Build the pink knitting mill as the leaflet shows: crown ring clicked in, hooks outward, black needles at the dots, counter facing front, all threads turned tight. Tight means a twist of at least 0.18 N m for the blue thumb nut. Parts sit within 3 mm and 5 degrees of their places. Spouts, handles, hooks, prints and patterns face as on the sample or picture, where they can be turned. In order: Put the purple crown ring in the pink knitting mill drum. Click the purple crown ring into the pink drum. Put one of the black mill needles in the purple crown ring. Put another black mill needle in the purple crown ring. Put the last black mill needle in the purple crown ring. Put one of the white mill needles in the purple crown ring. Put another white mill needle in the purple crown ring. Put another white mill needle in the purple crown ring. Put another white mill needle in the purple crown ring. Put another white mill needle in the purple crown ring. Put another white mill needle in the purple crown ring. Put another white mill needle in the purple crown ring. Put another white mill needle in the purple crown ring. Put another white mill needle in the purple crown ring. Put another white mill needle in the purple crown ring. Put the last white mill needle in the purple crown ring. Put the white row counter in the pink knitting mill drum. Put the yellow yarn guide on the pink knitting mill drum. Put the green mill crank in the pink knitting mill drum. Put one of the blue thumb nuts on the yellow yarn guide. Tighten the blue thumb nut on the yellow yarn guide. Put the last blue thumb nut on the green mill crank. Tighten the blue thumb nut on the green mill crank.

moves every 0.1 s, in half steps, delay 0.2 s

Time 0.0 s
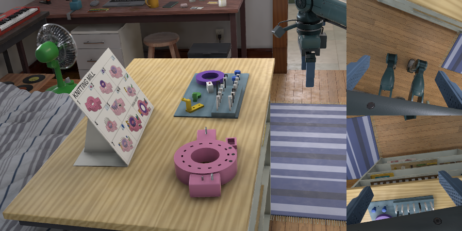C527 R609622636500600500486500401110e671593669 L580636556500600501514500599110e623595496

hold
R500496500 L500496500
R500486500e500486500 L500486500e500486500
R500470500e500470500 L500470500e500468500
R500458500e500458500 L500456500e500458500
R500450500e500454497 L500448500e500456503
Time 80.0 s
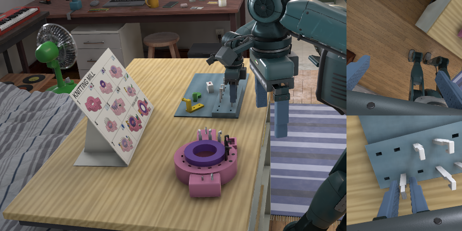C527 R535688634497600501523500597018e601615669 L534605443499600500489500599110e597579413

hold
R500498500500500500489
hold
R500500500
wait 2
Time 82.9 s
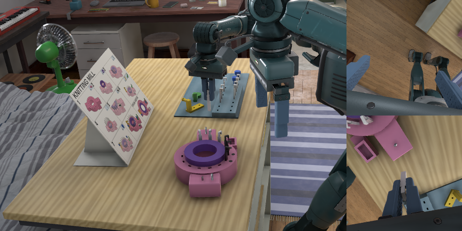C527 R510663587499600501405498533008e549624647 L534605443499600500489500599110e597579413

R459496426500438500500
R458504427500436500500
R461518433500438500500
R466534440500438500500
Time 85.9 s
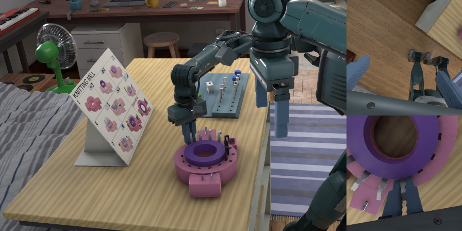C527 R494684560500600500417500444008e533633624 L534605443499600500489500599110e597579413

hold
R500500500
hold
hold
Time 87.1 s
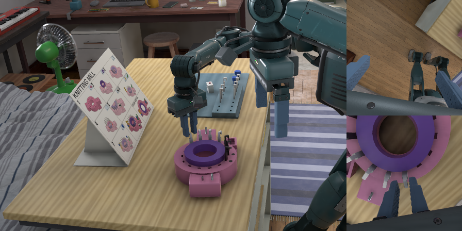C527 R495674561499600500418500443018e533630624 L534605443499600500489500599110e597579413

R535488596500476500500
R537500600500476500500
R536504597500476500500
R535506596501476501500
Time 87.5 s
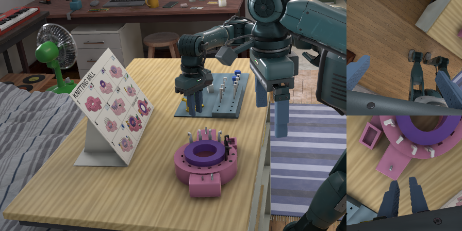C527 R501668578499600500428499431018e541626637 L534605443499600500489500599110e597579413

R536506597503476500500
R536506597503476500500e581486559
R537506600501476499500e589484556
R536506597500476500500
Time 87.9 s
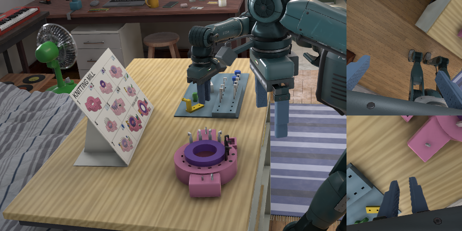C527 R509669599498600501441499419018e556625653 L534605443499600500489500599110e597579413

R536506597501476501500
R536506597501476501500
R536506597501476499500
R535512596501476499500e582486517
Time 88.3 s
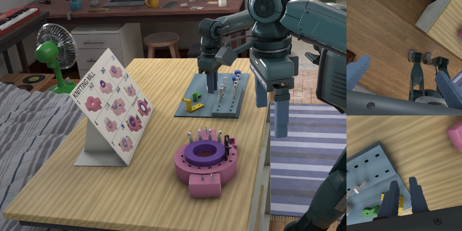C527 R518670623497600501459499409018e581620666 L534605443499600500489500599110e597579413

R532530590501476501500e572488513
R527548575501480501500e556490507
R514560545501488501500e527494503
R504564517
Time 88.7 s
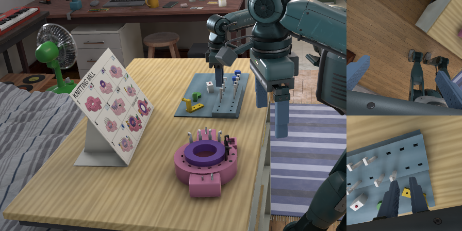C527 R524675640497600501473500404018e594618668 L534605443499600500489500599110e597579413

R499554501
R499538499
R500520500500500500500
hold
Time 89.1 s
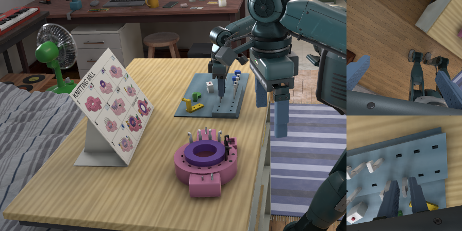C527 R525687644497600501477500403018e597617669 L534605443499600500489500599110e597579413

hold
hold
R500498500500500500489
hold
hold
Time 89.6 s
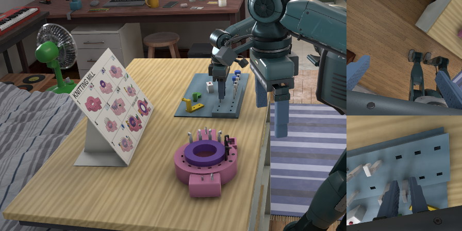C527 R526689644497600501477500403018e597617669 L534605443499600500489500599110e597579413

hold
hold
R500500500500500500497
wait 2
R500490500
R500480500
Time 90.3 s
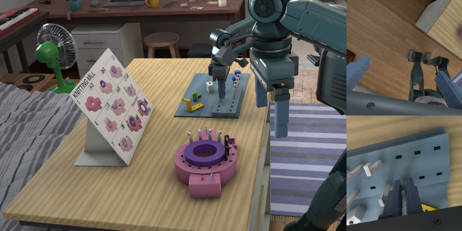C527 R526688644497600501477500403008e597617669 L534605443499600500489500599110e597579413

R500468500
R500462497500502500500
R498454487500516500500
R493450475500532500500
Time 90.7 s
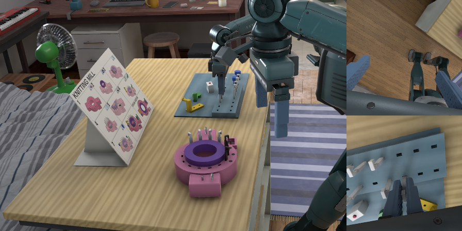C527 R526682644497600501476500403008e598617669 L534605443499600500489500599110e597579413

R485456460499548499500
R479466449497560500500
R476476440497564500500
R475482438497566500500
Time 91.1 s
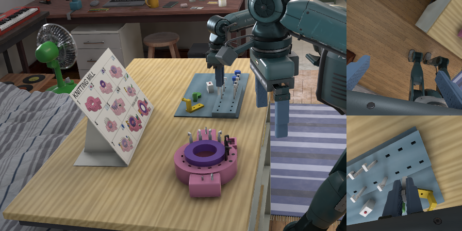C527 R523673636497600501445499416008e592618668 L534605443499600500489500599110e597579413

R475486438499566499500
R474486439499566499500
R474488439497564500500e441508482
R473488438499564501500e441504479
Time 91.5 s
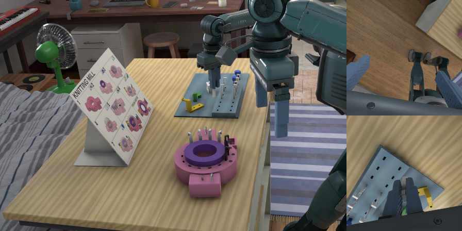C527 R518669624498600501416499447008e583620666 L534605443499600500489500599110e597579413

R474486436499566501500
R475486438497566500500
R474486439497566500500
R473488438497566500500
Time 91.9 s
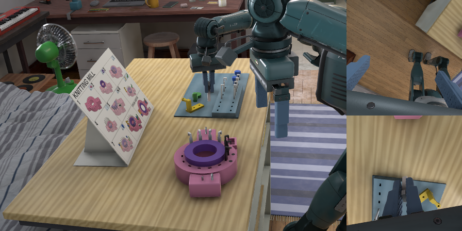C527 R512666609498600501400498498008e567622660 L534605443499600500489500599110e597579413

R474488436500566500500
R475488438500566500500
R475486438499566501500
R474486439497566500500
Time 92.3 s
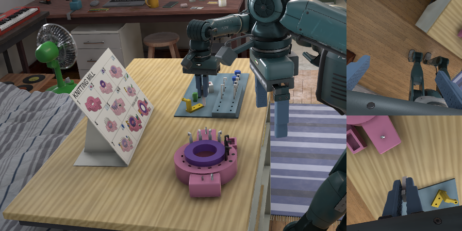C527 R506663595498600501411498546008e554623651 L534605443499600500489500599110e597579413

R474488439497564500500
R474490436499566501500e455490451
R474492436500566500500
R474494436500566500500
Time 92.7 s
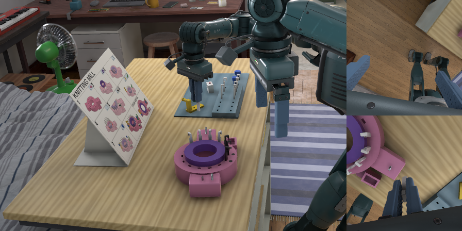C527 R500661582498600501443498582008e543623641 L534605443499600500489500599110e597579413

R473498438499564501500
R473500438499564501500
R474508439497566500500
R476516440497566500500
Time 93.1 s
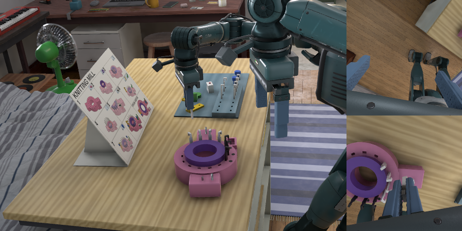C527 R494660568499600501489499599008e535622629 L534605443499600500489500599110e597579413

R477528445500566500500
R479540454500562500500
R486552468499548501500
R492556485500534500500
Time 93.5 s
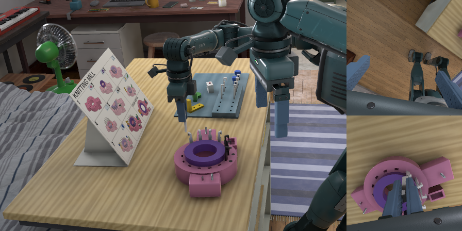C527 R490664557499600501531499595008e531623620 L534605443499600500489500599110e597579413

R497542495500516500500
R499526499
R500512500
R500504500500500500500
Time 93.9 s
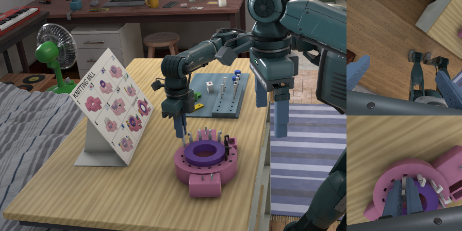C527 R488674554499600501550500586008e530628616 L534605443499600500489500599110e597579413

R500500500
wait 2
R501502501
R501506501
R500510500
R500512500
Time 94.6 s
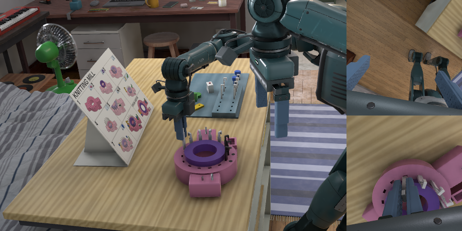C527 R489676554499600501550500586008e530629616 L534605443499600500489500599110e597579413

R500512500
R500512500
R500512500
R500512500
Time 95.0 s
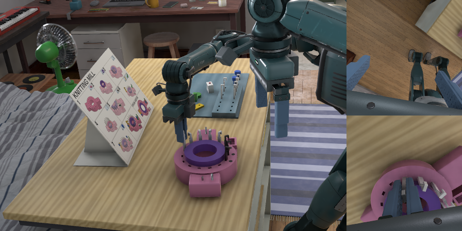C527 R489678554499600501550500586008e530630616 L534605443499600500489500599110e597579413

R500512500
R500510500
R500510500
R500512500
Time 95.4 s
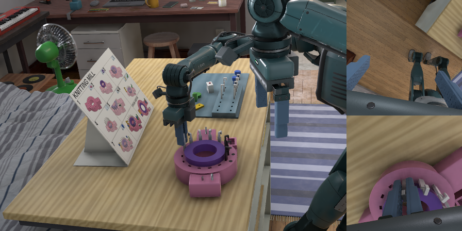C527 R489681554499600501550500586008e530632616 L534605443499600500489500599110e597579413

R500512500
R500510500
R500506500
hold
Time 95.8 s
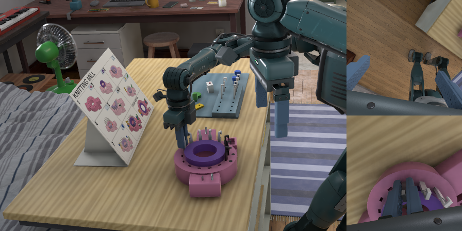C527 R489683554499600501550500586008e530633616 L534605443499600500489500599110e597579413

hold
R500500500500500500510
hold
hold
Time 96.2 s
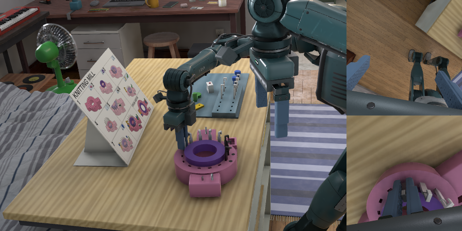C527 R489684554499600501550500586011e530633616 L534605443499600500489500599110e597579413

hold
hold
hold
hold
R500484500
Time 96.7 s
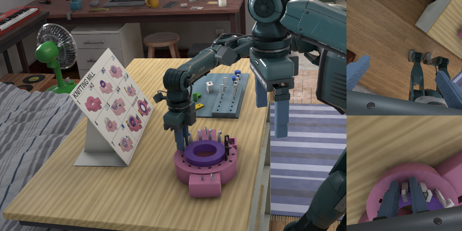C527 R489684554499600501550500586018e530633616 L534605443499600500489500599110e597579413

R501464501
R505436507
R511422521500498500500
R523436553500496500500
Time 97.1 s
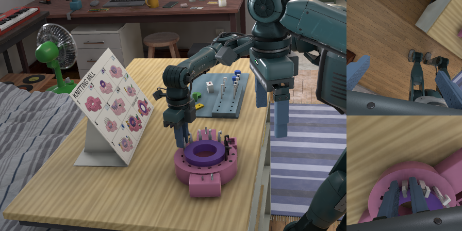C527 R489679554499600501550500586018e530630617 L534605443499600500489500599110e597579413

R534464582500492500500
R538488596500492500500
R539500600500492500500
R541506601500492500500
